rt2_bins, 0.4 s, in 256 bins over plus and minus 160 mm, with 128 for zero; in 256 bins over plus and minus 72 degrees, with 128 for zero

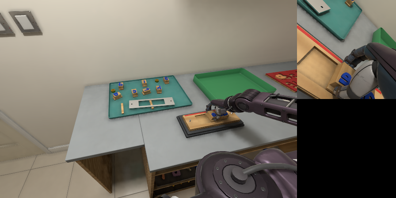R 234 -533 53, -3 2 -100, 89 -45 -3, 37, tips 11 13 104, 20 63 105, 5 63 106, -9 36 47, -18 35 43. Base. Head -37 43. Camera 114 -53 520, 58 -44 -68, -60 -80 0

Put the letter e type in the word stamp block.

0 126 128 125 126 124 128 185 128 128 128 128 128 128 128 128 128 128 128 128 128 128 128 128 128 128 128 128
